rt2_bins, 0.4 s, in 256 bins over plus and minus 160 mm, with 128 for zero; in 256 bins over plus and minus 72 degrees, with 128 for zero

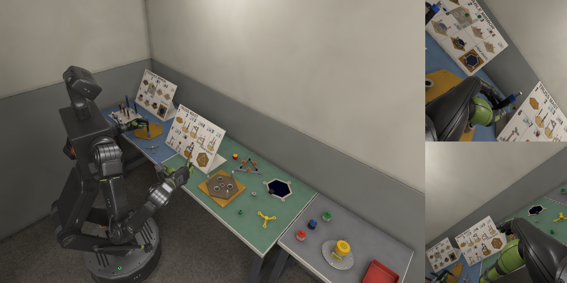R 275 -381 377, 23 92 -31, 97 -25 0, 96, tips 15 -12 123, 21 106 124, 4 106 125, -13 107 122, -28 104 102. L 406 326 119, 68 -73 1, -73 -68 0, 10, tips 15 -34 125, 24 -59 126, 7 -58 125, -10 -43 58, -22 -41 53. Base. Camera -64 -1099 1141, 46 63 -63, 82 -57 4

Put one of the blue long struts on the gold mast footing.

0 128 128 128 128 128 128 0 128 128 128 128 128 128 128 128 128 128 128 128 128 128 128 128 128 113 128 128 128 255 128 128 128 128 128 128 128 128 128 128 128 127 128 127 127 128 128 128
